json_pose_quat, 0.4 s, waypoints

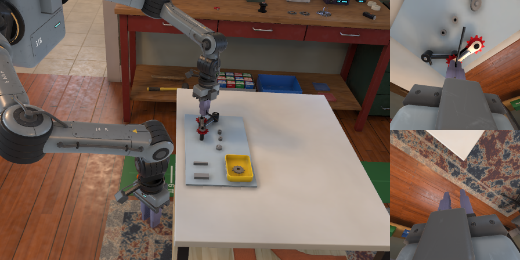R 480 -344 111, 0 0 -100, 81 -59 0, 25. L 564 242 101, 0 0 -100, -69 -73 0, 3. Base. Camera 642 -1099 984, -6 81 -59, 99 13 7
{"right": {"position": [0.480, -0.344, 0.111], "rotation": [0.000, 0.891, 0.454, 0.000], "gripper": 0.025}, "left": {"position": [0.564, 0.242, 0.101], "rotation": [0.001, -0.929, 0.369, 0.001], "gripper": 0.003}, "base": [0.000, 0.000, 0.000]}

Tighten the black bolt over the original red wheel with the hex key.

{"right": {"position": [0.480, -0.344, 0.110], "rotation": [-0.001, 0.891, 0.455, 0.001]}, "left": {"position": [0.566, 0.251, 0.101], "rotation": [0.001, -0.995, -0.099, 0.001], "gripper": 0.000}}
